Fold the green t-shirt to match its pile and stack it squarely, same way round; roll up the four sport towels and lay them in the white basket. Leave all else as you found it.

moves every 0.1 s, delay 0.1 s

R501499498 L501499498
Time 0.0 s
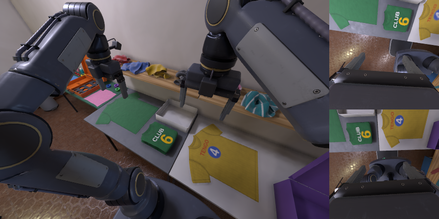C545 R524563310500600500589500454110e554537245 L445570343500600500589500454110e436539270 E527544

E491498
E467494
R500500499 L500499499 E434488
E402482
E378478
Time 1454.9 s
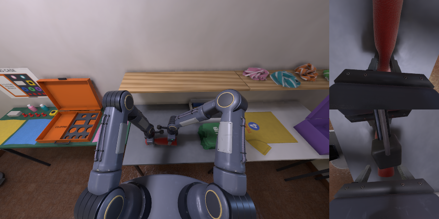C548 R505695348490599508502492600078e560579325 L474711350510599507498507400031e451579327 E500548

R500522502
R500525502
R500524501
R500519501
R500514500
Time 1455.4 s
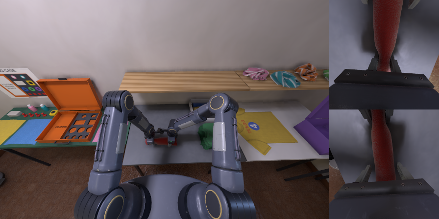C548 R505708349490599507501494600075e557587330 L474711350510599507498507400031e452579327 E500548

R500507499
hold
R500499499500500500497
hold
hold
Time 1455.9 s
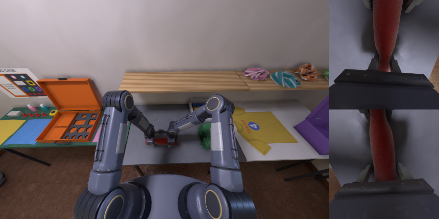C548 R505711350490599507501493600073e556590331 L474711350510599507498507400031e452579327 E500548

hold
hold
R500499499501501500489
R499499499501501500477
hold
R500500499
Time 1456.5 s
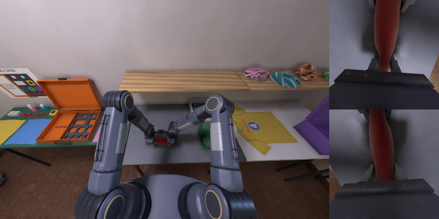C548 R505711350490599507502493600049e555590331 L474711350510599507498507400031e452579327 E500548

R500500499500500500497
hold
hold
R500499499500500500491
hold
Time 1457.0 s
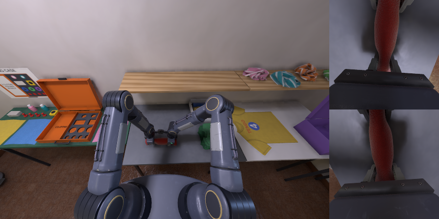C548 R505711350490599507502493600040e555590331 L474711350510599507498507400031e452579327 E500548

hold
hold
R500500499500500500492
hold
hold
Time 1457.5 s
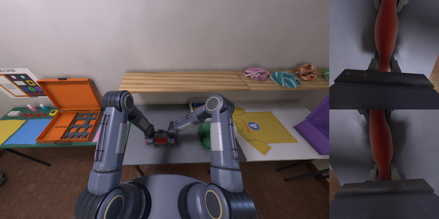C548 R505711350490599507502493600031e555590331 L474711350510599507498507400031e452579327 E500548

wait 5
R500491501 L500490501
R500480502 L500479503500500500497
R501468503501499500500 L500468503501499500496
R502459504501499500497 L502460502502499500509
R505455504502498500496e520476484 L505455502502498500500
